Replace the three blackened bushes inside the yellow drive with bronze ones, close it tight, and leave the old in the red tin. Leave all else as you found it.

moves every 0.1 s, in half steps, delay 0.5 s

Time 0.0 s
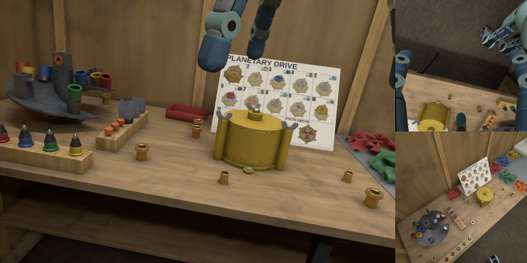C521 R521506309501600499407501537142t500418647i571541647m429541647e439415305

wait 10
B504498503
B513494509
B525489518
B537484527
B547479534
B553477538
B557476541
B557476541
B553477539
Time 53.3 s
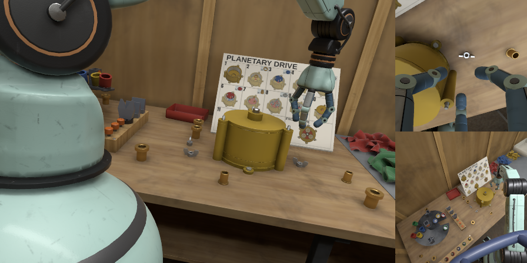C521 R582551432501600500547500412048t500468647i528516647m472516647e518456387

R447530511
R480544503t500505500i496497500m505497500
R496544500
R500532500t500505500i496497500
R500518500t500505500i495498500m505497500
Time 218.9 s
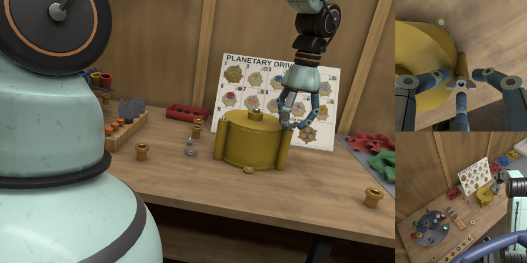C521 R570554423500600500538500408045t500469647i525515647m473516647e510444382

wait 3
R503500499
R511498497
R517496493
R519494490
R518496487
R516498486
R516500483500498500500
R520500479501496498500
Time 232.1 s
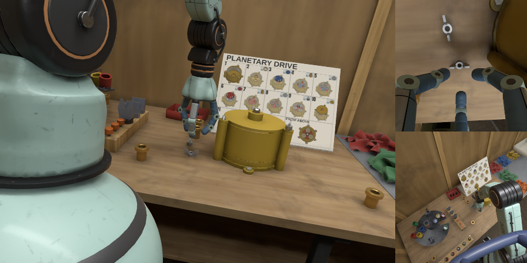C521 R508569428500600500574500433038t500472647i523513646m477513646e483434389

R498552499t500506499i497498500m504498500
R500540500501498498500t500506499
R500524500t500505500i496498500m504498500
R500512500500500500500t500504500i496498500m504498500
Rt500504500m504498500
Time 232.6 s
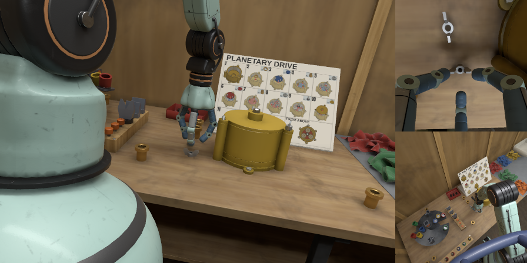C521 R508576428500600500578500437038t500472647i523513646m477513646e485438393

Rt500504500i496498500m504498500
Rt500504500i496498500m504498500
Rt500504500m504498500
Rt500504500i496498500m504498500
Rt500504500i496498500m502499500
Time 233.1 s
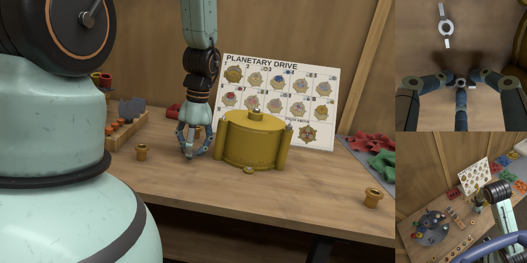C521 R507585428501600500579499438028t500479646i519511646m481511646e488444398

Rt500499500i496498500m499500500
R500502500i496497500
Ri495497500
Rt500504499i497498498m504497498
Rt500507498i495497497m507496497
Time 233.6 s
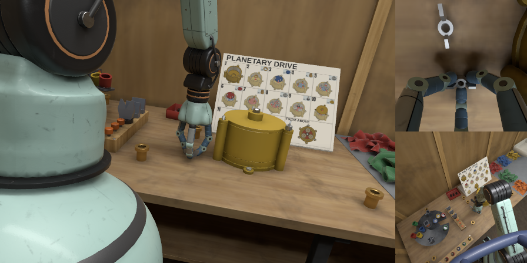C521 R507585428500600500579500438017t500484647i515509646m485509647e488444398

Rt500506498i496498497
hold
R500498500
R500488500
R500474500
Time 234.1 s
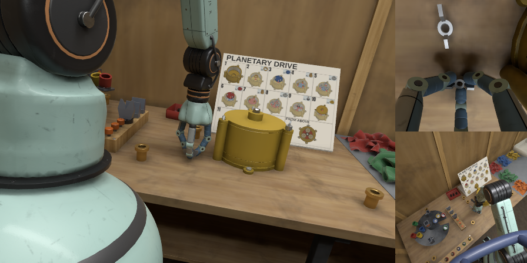C521 R508585428501600500579500438015t500484647i511506647m484509647e488444398

R500452500
R500432500
R500422500
R502422501
R504434502500506500500
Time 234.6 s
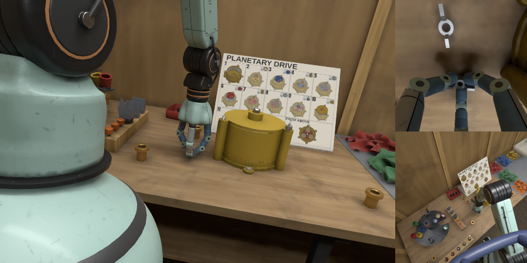C521 R507584428500600500579500438013t500485646i511506646m485509646e487443398

R508442502500512500500
R511456501499522502500
R512466499499532502500
R513472500500536500500
R515472501500536500500
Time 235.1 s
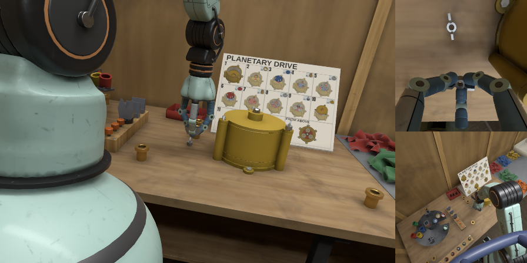C521 R508567428501600500579499438013t500485646i511506646m485509646e482432387

R518476500498536499500
R521478500498536499500
R522482500500536500500
R523486499500536500500i496499498m506496497
R525490500500536500500
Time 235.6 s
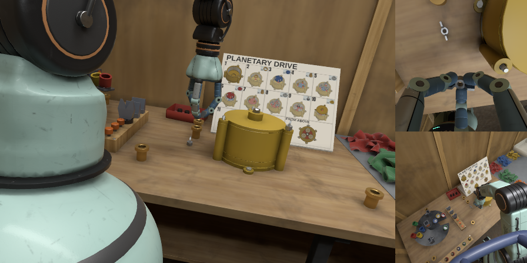C521 R510555428500600500562500422013t500485646i511506646m485509646e480427380

R527492501500536500500
R530496500500536500500
R532500499498536499500
R532502499498536499500
R530502500500534500500
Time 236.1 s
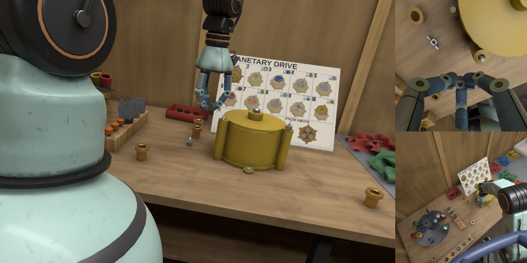C521 R516549428501600500533500405013t500485646i511506646m485509646e480426378

R522508500500524500500
R513514500501512498500
R506510501501506498500
hold
hold
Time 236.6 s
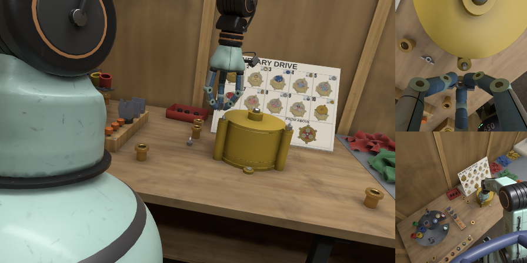C521 R524549428500600499499499400013t500485646i511507646m485509646e484428379

R501500498499500502500
R501504498498500508500
R501506498500500513500
R501508498
R501510498t500505498i497499499m507497497
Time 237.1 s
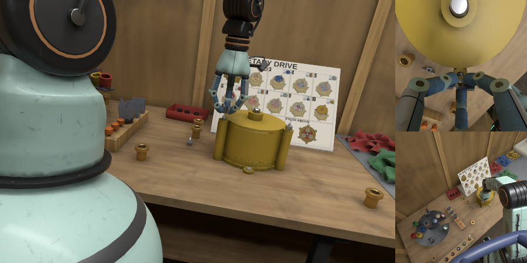C521 R527550428501600500486500401013t500485646i511507646m485509646e486429380

R500510500
R500510500
R500510500
R500510500499500502500
R501498498500500500500
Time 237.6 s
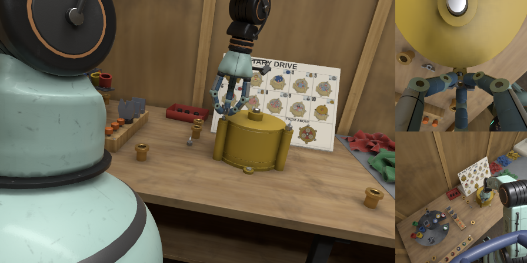C521 R527552428494600499486498401013t500485646i511507646m485509646e489431381

R501492498
hold
hold
Rm506495497
hold
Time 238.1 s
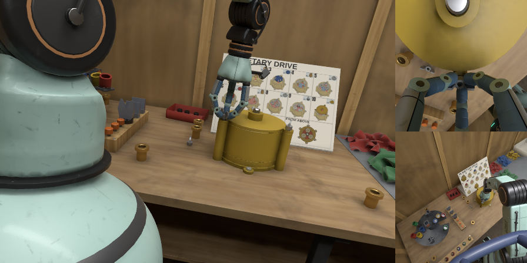C521 R527554428494600499486498401013t500485646i511507646m486510646e490432383

R501500498499500502500t500503498i498499499m504497498
Rt500501500i499500500m501500500
Rt500498500i502501500m499501500
Rt500496500i504502500m497502500
Rt500492500i509505500m493504500
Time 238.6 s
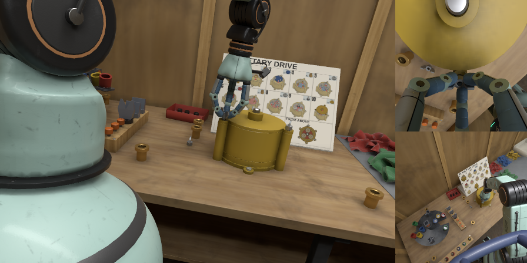C521 R527553428494600499486499401013t500485647i510506646m486510647e489431382

Rt500483500i516509501m485508500
Rt500486500m489505500
Ri510506500
hold
Rm499500500
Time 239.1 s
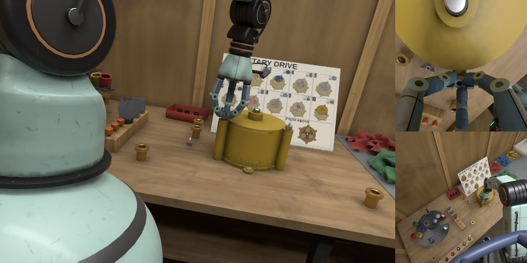C521 R528553428493600499486498401017t500483647i512507646m484511647e489432382

hold
hold
hold
hold
hold
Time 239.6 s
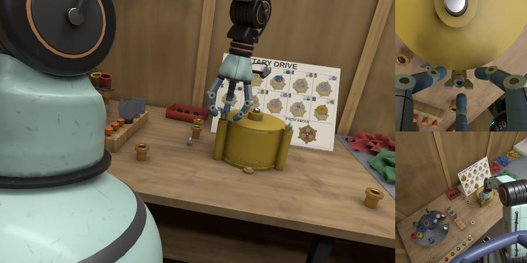C521 R528553428494600499486498401049t500467647i527516646m472517647e489432382

hold
R502500496
R507498488
R511496479
R511498474
R508500472500498500500
R506500467500496500500
R504500466500494500500
R496500473500494500500
R488500480498494499500
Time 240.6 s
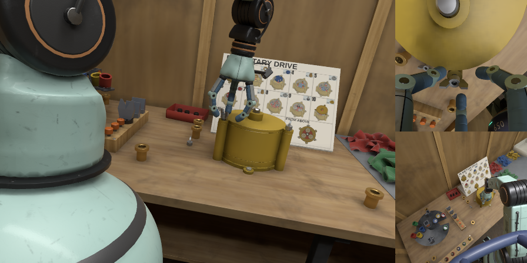C521 R529553425494600499486498401050t500467647i528517646m472516647e490431381

R482500484498492499500
R476500490500492500500
R473500499500494500500
R472500510500494500500
R474500527500492500500
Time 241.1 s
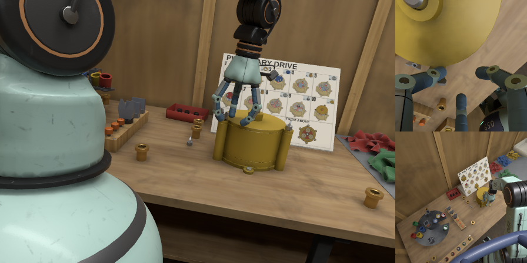C521 R530553417493600499490498401050t500467647i528517646m472516647e490429377

R484500539500492500500t500499500
R506502544500494500500
R528502537500494500500t500497501
R543502522500492500500t500495501
R546502499500492500500
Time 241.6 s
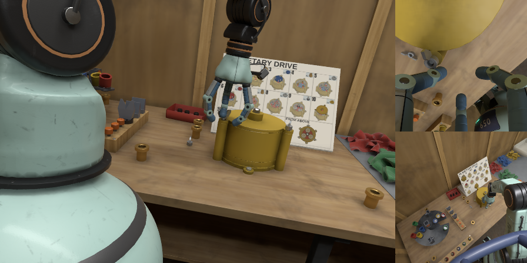C521 R524553416494600498496498400049t500468647i528517646m472516647e486427376

R542502477500494500500
R524500463500494500500
R503500456500494500500
R482500461500494500500t500503500
R466500475500494500500t500505499
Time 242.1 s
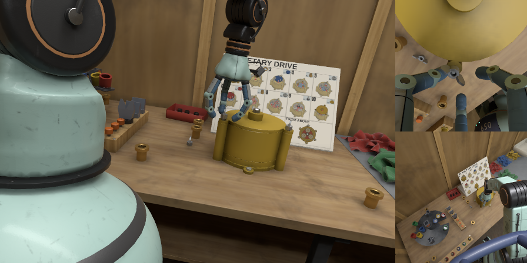C521 R526553424494600498503498400049t500468647i528517646m472516647e488430380

R459500497500492500500t500506499
R460500520500492500500t500505499
R472500537500492500500
R494500546500492500500
R518502543499494502500t500497501
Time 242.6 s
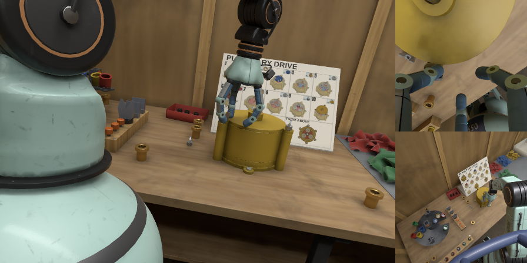C521 R531553416494600498509498400053t500462647i528517646m472516647e490429377

R537502528499494502500t500495501
R545502508500494500500t500495501
R545502487501494498500t500496501
R534500470501494498500t500498500
R512500459500494500500t500501500
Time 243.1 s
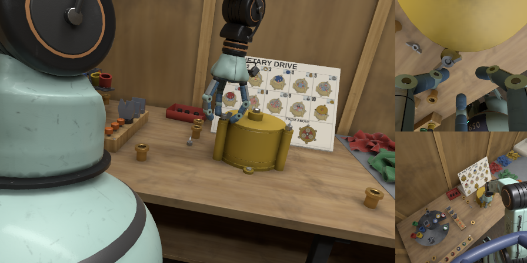C521 R523553421495600498516498401046t500472645i528517646m472516647e486428379

R490500459500492500500
R472500467500492500500t500504499
R460500486500494500500t500506499
R457500509498494499500t500505499
R467502528498492499500
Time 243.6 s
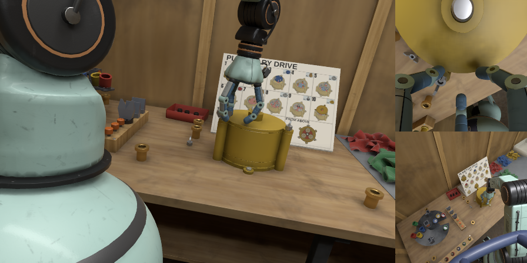C521 R533553421495600497522498402052t500463647i528517646m472516647e492431380

R486502544500492500500
R507502547499492502500t500497501
R529502535499492502500t500495501
R542502520500492500500t500495501
R547502497503494499500t500496501
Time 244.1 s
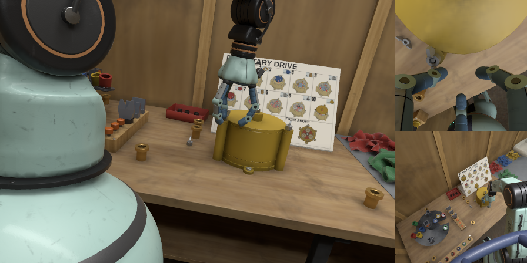C521 R527553416495600497528498404048t500469646i528517646m472516647e487428377

R541500478503494499500
R522500462500494500500
R502500458498494499500
R479500462498494499500t500504499
R465500477500494500500t500505499
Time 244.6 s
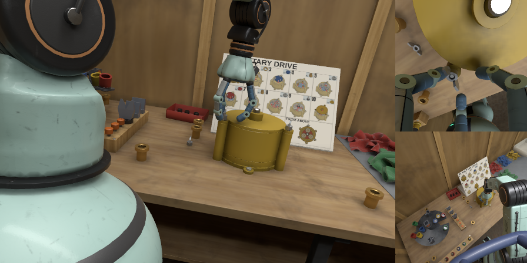C521 R529554425495600495535498406050t500467647i528517646m472516647e490432382

R457500500500492500500t500505499
R460500520500492500500
R475500539500492500500
R496502546500492500500
R519502542499492502500t500496501
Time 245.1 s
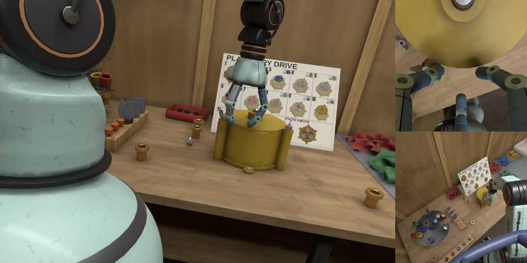C521 R533554417495600496540498409052t500464647i528517646m472516647e491430378

R537502528500494500500t500495501
R545502508500494500500t500495501
R544502489500494500500
R529500475500494500500
R512500473501496498500
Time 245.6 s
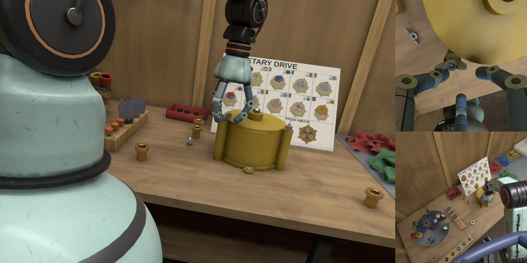C521 R526554422496600496547498412047t500471646i528517646m472516647e488430380

R505500482t500504499
R501500494500498500500t500505499
Rt500506499
Rt500506499
hold
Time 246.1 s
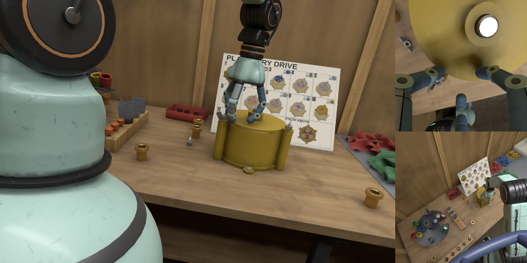C521 R535554423495600495552498415053t500463647i528517646m472516647e493433382

R499500497t500505499
R499500493
R498498487t500504499
R496498486
R495500488
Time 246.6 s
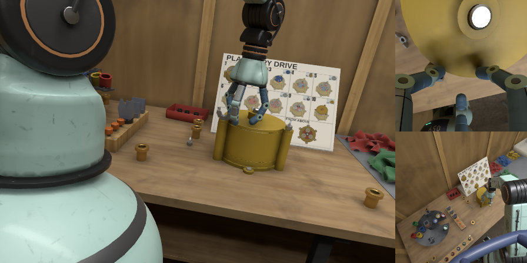C521 R536554421496600495553498415051t500465647i528517646m472516647e493432381

R494500490
R491500491
R490500493t500501500
R489500494t500500499
R489500494t500499500
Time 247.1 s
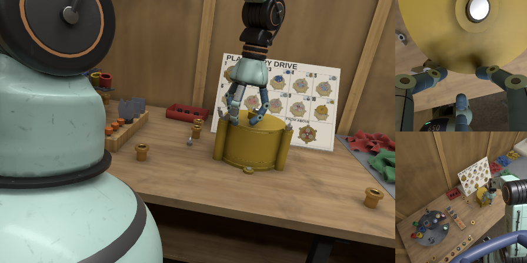C521 R535554419496600495553498415049t500468646i528517646m472516647e492431380

R488500496
R488500498t500498501
R488500498t500498501
R487500500t500497501
R487500502
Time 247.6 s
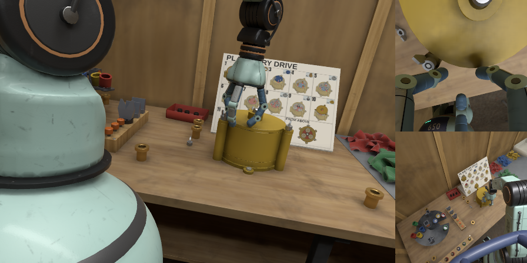C521 R533554417496600495553498415048t500470646i528517646m472516647e491430379

R488500505t500497501
R488500505t500496501
R489500508
R491502509
R493502510t500495501
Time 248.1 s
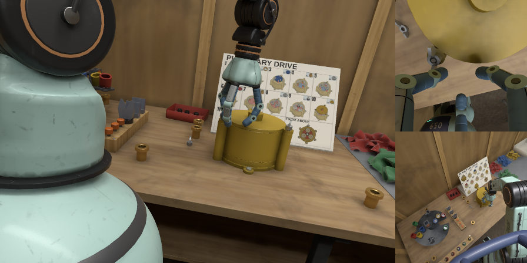C521 R530554416496600495553498415048t500469646i528517646m472516647e490429378

R492502511
R493500514t500494501
R494500515t500493501
R496502516t500491502
R498502517t500490502
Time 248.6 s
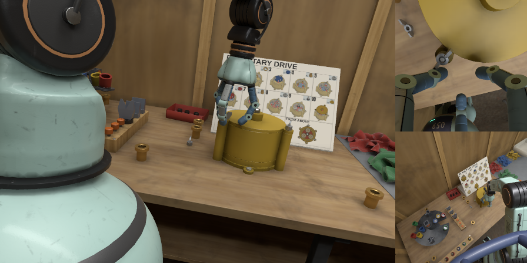C521 R528554417496600495553498415048t500469646i528517646m472516647e488429378

R500500518t500488503
R503500520t500486503
R505502521t500484503
R509502523t500482503
R512502524t500480504
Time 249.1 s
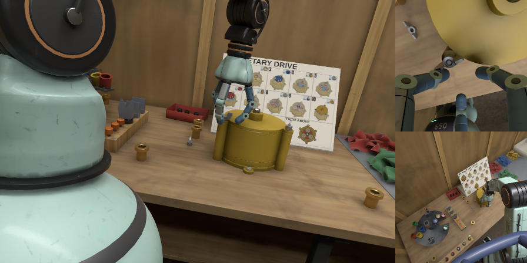C521 R526554420496600495553498416046t500472645i528517646m472516647e488429379

R500502504500500500500t500479504
Rt500477504
Rt500479503
hold
hold
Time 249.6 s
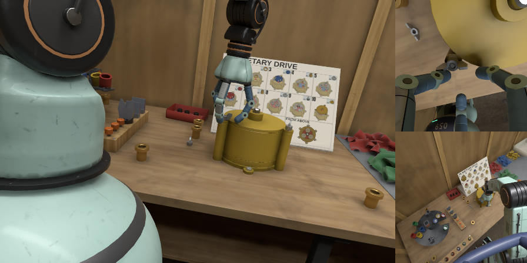C521 R526554421495600495554498416045t500474644i528517646m472516647e488430381

hold
R504504509
R506502501
R509502491t500494501i499499500m502499500
R512494486t500497500i500499500m501500500
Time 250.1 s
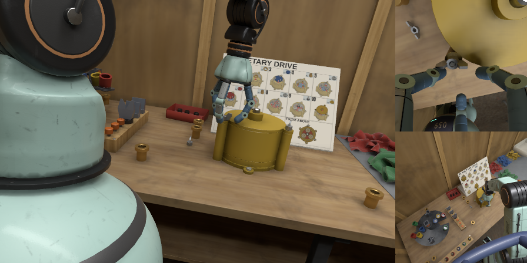C521 R526554420495600495555499416050t500466647i528517646m472516647e488430380

R515484485t500505499i499499500
R507468495498496499500t500507499
R494456508500486500500t500507499m500499500
R478468529501464498500t500502499i498499500m502498499
R467486546501442498500t500504499i494497499m506496498
R455496564503422499500t500502500i499499500m502499500
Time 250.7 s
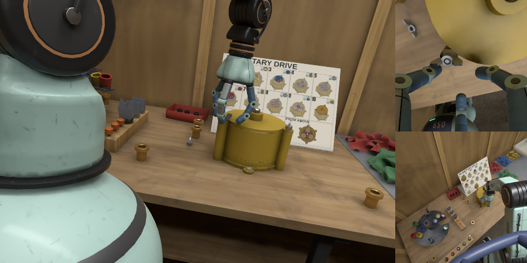C521 R527553418495600495555499416054t500459648i528516646m473516647e488429379

R446500573503408499500t500505499i497498499m504498499
R447510571504404500500t500501500i499500500m500500501
R454522562504408502500t500503499i495498499m504498499
R464540551504408502500t500500501i499500500m501500500
R471558539504410502500t500503500i497498500m504498499
